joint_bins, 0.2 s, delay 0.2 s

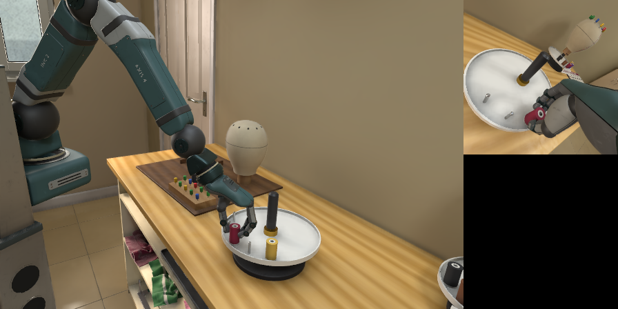R joints 80 32 116 -5 0, 167 -532 908, -1 0 -100, 18 -98 0, 21, tips 15 26 124, 24 62 126, 6 62 125. Torso joints 647. Camera -417 -800 1308, 85 42 -32, 45 -89 3

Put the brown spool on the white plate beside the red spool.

125 116 131 138 129 125 128 131 128 127 127 128 128 128 128 128
